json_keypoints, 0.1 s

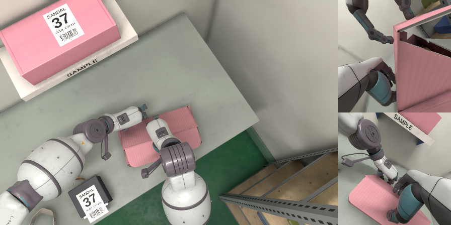R 547 -424 186, -6 1 -100, 99 -13 -6, 58, tips 21 18 153, 30 97 155, 6 98 154. L 691 -389 71, 24 -19 -95, 6 98 -19, 22, tips 21 -37 153, 30 -79 154, 6 -79 154. Base. Camera 392 -375 1245, 21 -12 -97, -49 -87 0
{"right": {"points": [553.9, -425.0, 305.5, 507.9, -419.0, 188.1, 585.5, -429.4, 183.3], "thumb": [21.0, 18.5, 153.5], "index": [30.0, 97.1, 155.0], "middle": [5.6, 97.7, 154.3]}, "left": {"points": [662.8, -365.8, 184.8, 692.6, -368.7, 66.8, 690.1, -409.5, 74.5], "thumb": [20.9, -37.4, 152.7], "index": [29.9, -79.5, 154.4], "middle": [5.9, -79.4, 154.1]}, "base": [0.0, 0.0, 0.000]}

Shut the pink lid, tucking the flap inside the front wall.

{"right": {"points": [532.4, -429.5, 291.7, 505.0, -424.1, 168.9, 579.9, -438.8, 175.4], "thumb": [20.6, 19.8, 153.4], "index": [30.0, 97.1, 154.0]}, "left": {"points": [662.5, -365.7, 184.6, 692.3, -368.7, 66.6, 690.0, -409.6, 74.4], "thumb": [21.7, -36.8, 153.2], "index": [30.0, -79.7, 154.5], "middle": [5.8, -79.4, 154.1]}}
